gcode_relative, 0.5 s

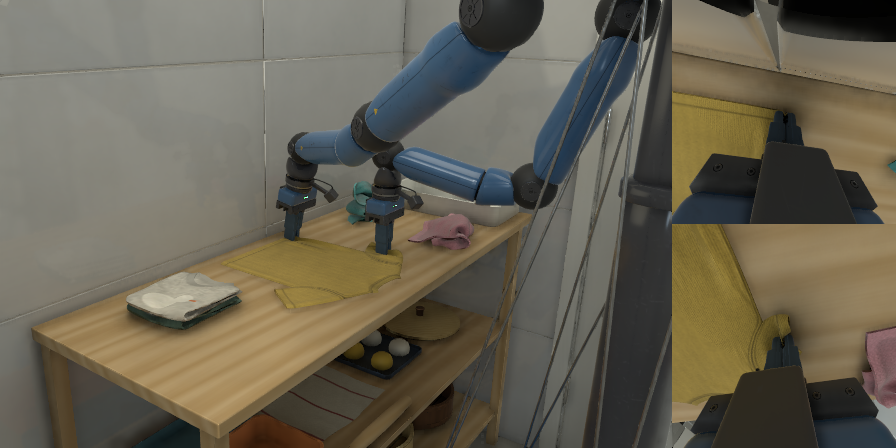R 488 -34 15, 1 0 -100, 18 -98 0, 5. L 701 67 16, 18 3 -98, 18 -98 1, 5. Base. Camera -431 1030 526, 68 -67 -31, -70 -72 2

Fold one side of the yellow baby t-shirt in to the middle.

T1 G91 G1 X-1.5 Y7.2 Z18.1 A0.0 B-0.8 C-0.1 S6.5
T2 G91 G1 X-1.1 Y2.2 Z6.8 A-2.2 B-0.3 C0.4 S6.6
